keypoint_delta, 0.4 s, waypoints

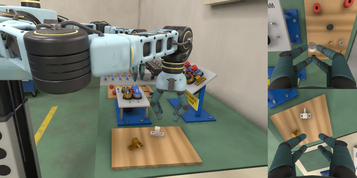R 113 256 494, 1 100 1, 98 0 -20, 31, tips 19 -23 131, 19 24 131, -19 23 131, -19 -23 131. L 32 279 949, 0 100 1, -11 -1 99, 20, tips 18 17 130, 19 -19 131, -19 -6 127, -19 7 127. Base. Camera 392, 1 34 94, 100 -3 0

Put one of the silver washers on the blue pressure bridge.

R500500500505500499496500501t500499500i500500501m500500500r500500500 L489466411481501470516500524t500491497i500515495m500504498r500497499 B500500500
